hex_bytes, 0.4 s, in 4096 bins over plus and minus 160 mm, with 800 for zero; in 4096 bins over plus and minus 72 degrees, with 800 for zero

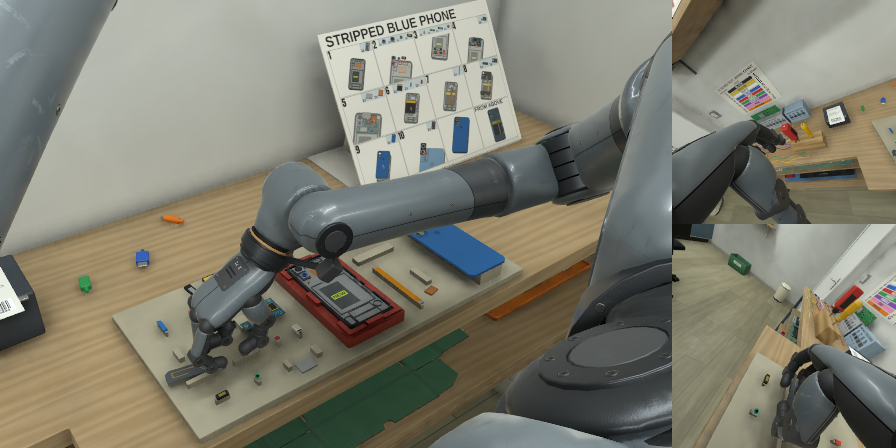R -126 614 635, 0 100 1, -89 1 -46, 8, tips 17 29 107, 25 63 109, 6 44 75, -13 40 66. L -258 216 367, 0 100 0, 90 0 -43, 96, tips 17 13 122, 29 -106 123, 6 -107 125, -18 -107 121. Base. Camera 662, 0 55 84, 100 -1 0

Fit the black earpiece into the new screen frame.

90792F8C4800800800EB1800800800800800800800800800800800800800800800800800800000800800800800800800800800800800800800800800800
